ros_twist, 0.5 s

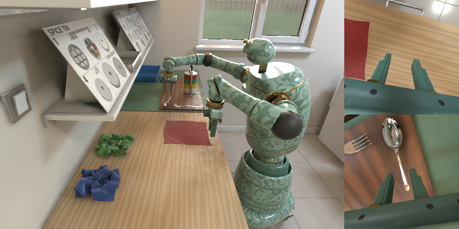R 650 -333 85, 1 1 -100, 99 -16 0, 31. L 442 296 164, 0 0 -100, 0 100 0, 40. Base. Camera 615 1111 676, 0 -88 -47, -100 -1 2

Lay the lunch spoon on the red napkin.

right_twist: {linear: {x: -0.003, y: 0.004, z: -0.077}, angular: {x: 0.00, y: 0.01, z: 0.03}}
right_gripper: {position: 0.028}
left_twist: {linear: {x: 0.000, y: 0.000, z: 0.000}, angular: {x: 0.00, y: 0.00, z: 0.00}}
left_gripper: {position: 0.040}
cmd_vel: {linear: {x: 0.000, y: 0.000}, angular: {z: 0.000}}
